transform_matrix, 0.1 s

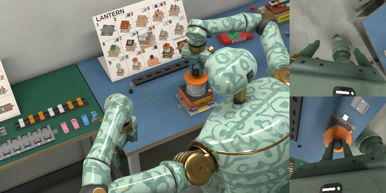R 475 -192 161, 1 1 -100, -92 -40 -1, 29. L 350 299 217, 0 0 -100, 32 -95 0, 110. Base. Camera -481 890 1471, 54 -46 -71, -69 -72 -7
right matrix: 0.399 -0.917 0.006 0.475 -0.917 -0.399 0.008 -0.192 -0.005 -0.009 -1.000 0.161; gripper: 0.029
left matrix: 0.946 0.324 0.001 0.350 0.324 -0.946 -0.003 0.299 0.000 0.003 -1.000 0.217; gripper: 0.110
base: 0.000 0.000 0.000

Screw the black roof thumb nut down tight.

right matrix: -0.077 -0.997 0.005 0.475 -0.997 0.077 0.004 -0.192 -0.004 -0.004 -1.000 0.161; gripper: 0.026
